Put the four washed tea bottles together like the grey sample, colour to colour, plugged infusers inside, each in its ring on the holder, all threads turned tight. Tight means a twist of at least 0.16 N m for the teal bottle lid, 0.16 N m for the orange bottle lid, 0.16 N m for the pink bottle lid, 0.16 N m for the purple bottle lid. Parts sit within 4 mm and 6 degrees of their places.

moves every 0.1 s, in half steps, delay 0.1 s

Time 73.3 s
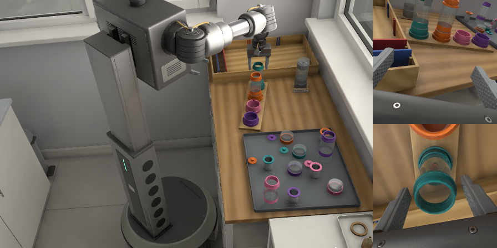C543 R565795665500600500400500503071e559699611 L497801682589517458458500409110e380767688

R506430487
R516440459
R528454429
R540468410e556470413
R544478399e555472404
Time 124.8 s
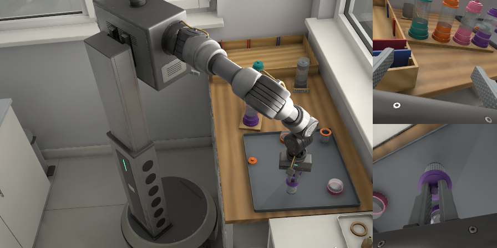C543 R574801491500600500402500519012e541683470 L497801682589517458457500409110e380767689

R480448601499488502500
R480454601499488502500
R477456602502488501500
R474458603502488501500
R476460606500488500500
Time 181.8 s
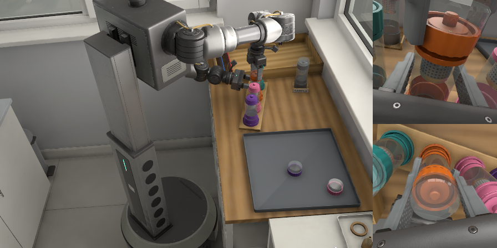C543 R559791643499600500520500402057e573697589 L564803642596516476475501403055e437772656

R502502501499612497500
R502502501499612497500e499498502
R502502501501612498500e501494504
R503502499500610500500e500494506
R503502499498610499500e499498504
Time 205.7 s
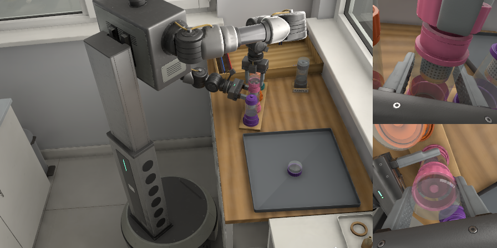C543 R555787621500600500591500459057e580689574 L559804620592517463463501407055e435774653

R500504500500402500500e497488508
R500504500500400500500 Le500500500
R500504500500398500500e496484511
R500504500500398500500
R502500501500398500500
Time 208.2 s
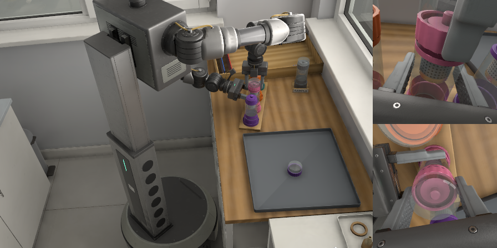C543 R555791621500600499594500467057e579692575 L559804620591517463463500407055e435774653

R501502503501610498500e500514494
R502502501501612498500
R504502501501612498500
R504500501501612498500e500514494
R504500501501612498500
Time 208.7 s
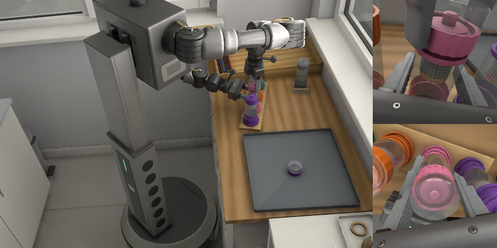C543 R554791621500600500520500402057e579696573 L559804620592517463463501407055e435773653

R504502501501612498500e499500502
R502502501501612498500e501490503
R502500501501610498500
R504500499501610498500
R504502499500612500500e499496504
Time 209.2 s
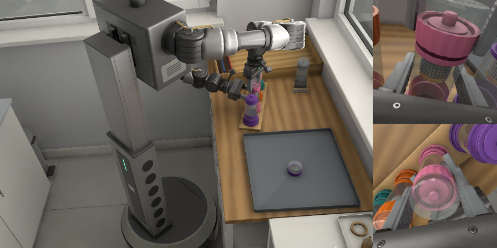C543 R554791621500600500426500433057e579697573 L559804620592516463463501407055e435774653

R503502499500612500500
R503500499499610497500e499502502
R502500501498612499500
R502500501498612499500
R503502499500604500500e499510497
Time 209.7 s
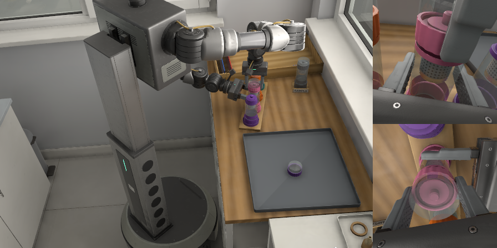C543 R555792621500600500404500529057e579698572 L559804620592516463463500407055e435773653

R501502498500566500500
R500500500
hold
hold
R500500500500500500510
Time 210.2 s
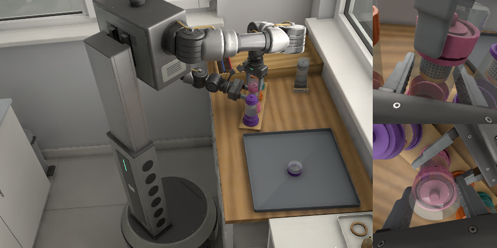C543 R555792621500600500430500572057e579699571 L559804620592516463463500407055e435773653

hold
hold
hold
R500500500500474500500
R500500500500432500500
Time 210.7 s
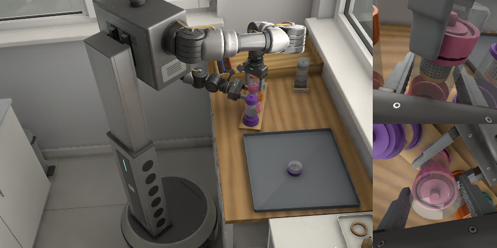C543 R555792621500600500430500572067e579700571 L559804620592516463463501407055e435774653

R500500500500402500500
R499500502500392500500
R499500502500390500500e501480509
R500500500500390500500
R498500499500390500500
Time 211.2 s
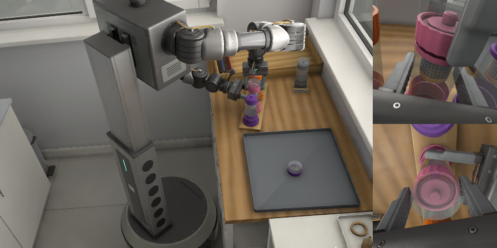C543 R555792621500600500400500496067e579697573 L559804620592516463463501407055e435774653

R498500499500388500500
R500498500500390500500e499480508
R500498500500390500500
R500500500500390500500
R500502500500390500500
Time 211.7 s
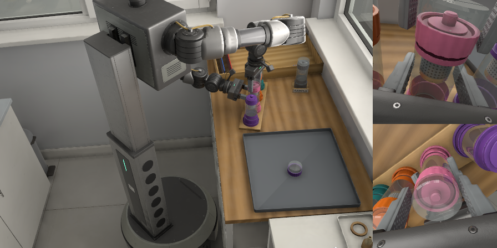C543 R555792621500600500452500412067e579692575 L559804620592516463463501407055e435773653

R500500500502390501500e500480506
R500498500502390501500 Le500500500
R498498499500390500500
R499500502500390500500
R501502498500414500500
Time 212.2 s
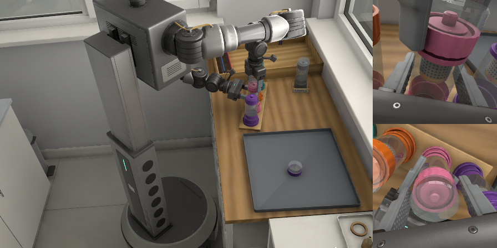C543 R555791621500600500550500413067e579688577 L559804620592516463463501407055e435773653

R502498501500458500500
R500500500500490500500
hold
R498500499500500500480
hold
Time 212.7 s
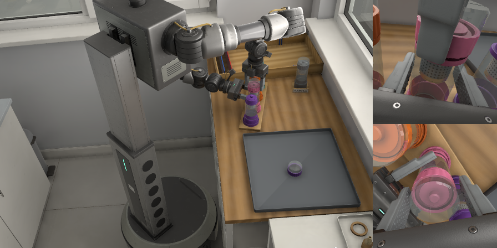C543 R555792621500600500579500439067e579687578 L559804620592516463463501407055e435773653

hold
hold
hold
hold
R503500499500524500500
R503500499501562498500
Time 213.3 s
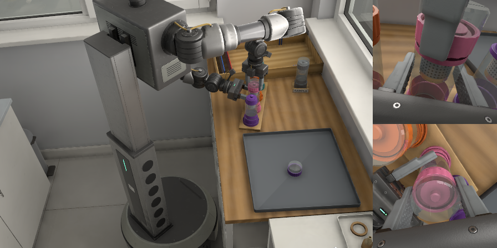C543 R555792621500600500578500438057e579687578 L559804620592516463463501407055e435773653

R500500500501590498500
R500500500500600500500e502510494
R500500500500600500500 Le500500500
R500500500500600500500
R500500500500600500500 L500500500
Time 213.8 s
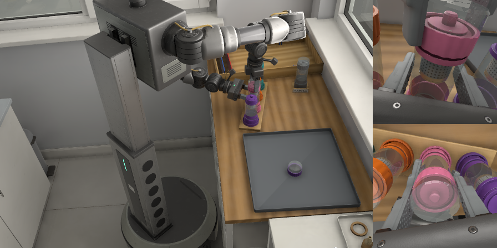C543 R555792621500600500506500400057e579690576 L559803620592516463463501407055e435774653

R500500500500600500500
R500500500498602499500
R501500503498600499500
R499500502501600498500e499514497
R499500502501600498500
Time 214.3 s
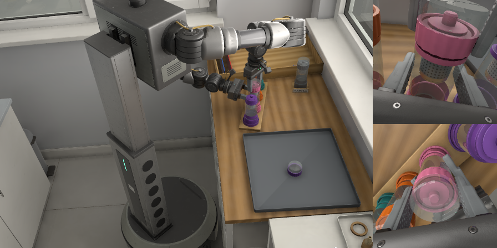C543 R555792621500600500423500436057e579695574 L559804620592516463463500407055e435773653

R502500501500598500500
R502500501500600500500e499512497
R502500501500600500500
R501500503500602500500
R501500503500602500500e499512497
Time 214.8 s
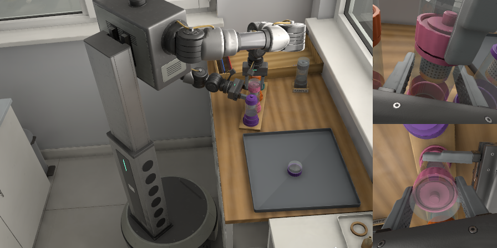C543 R555792621500600500403500523057e579698572 L559804620592517463463500407055e435773653

R501500503500600500500
R501500503501578498500
R502500501501538498500
R502500501500510500500
hold
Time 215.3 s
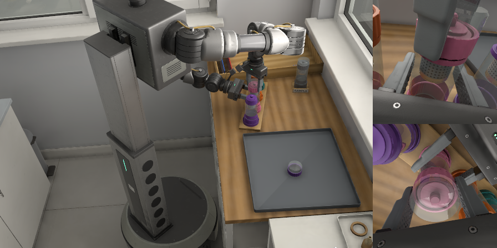C543 R554792621500600500436500577057e579701571 L559804620592517463463500407055e435773653

hold
R500500500
hold
hold
hold
R500500500500500500500
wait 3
R500500500500500500510
hold
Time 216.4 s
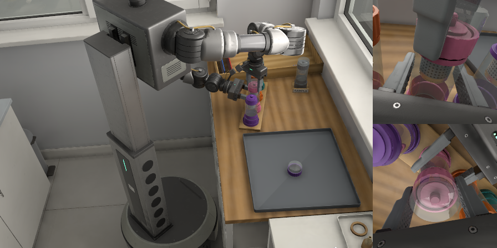C543 R554792621500600500437499577056e579701571 L559804620592517463463501407055e435773653

hold
hold
R500500500500488500500e500490506
R501500503498448499500e501472515
R501498503498412499500
